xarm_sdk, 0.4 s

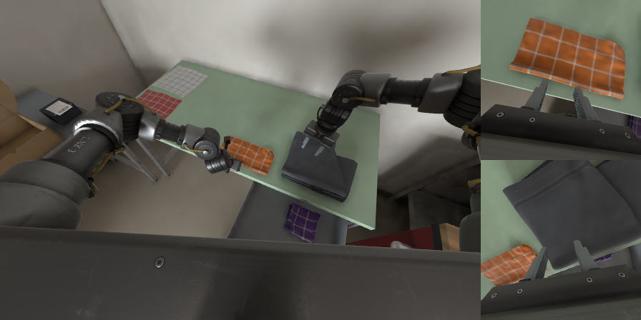R 546 -270 941, 4 2 -100, -59 -81 -3, 50. L 520 56 850, 51 -18 -84, -34 -94 0, 50. Base. Head 3 58. Camera 119 3 1512, 53 3 -85, 5 -100 0
right.set_servo_cartesian([546.1, -269.8, 940.8, -178.1, -1.1, -36.1])
right.set_gripper_position(389)
left.set_servo_cartesian([520.4, 55.9, 849.7, -179.8, -32.7, -19.8])
left.set_gripper_position(389)
base.move(0.0, 0.0, 0.0)
head.move(2.9, 58.0)

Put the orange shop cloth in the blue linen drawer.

right.set_servo_cartesian([545.4, -272.5, 941.1, -178.1, -1.1, -36.5])
left.set_servo_cartesian([523.0, 16.7, 849.6, -180.2, -32.7, -24.1])
base.move(0.0, 0.0, 3.6)
head.move(2.8, 58.0)
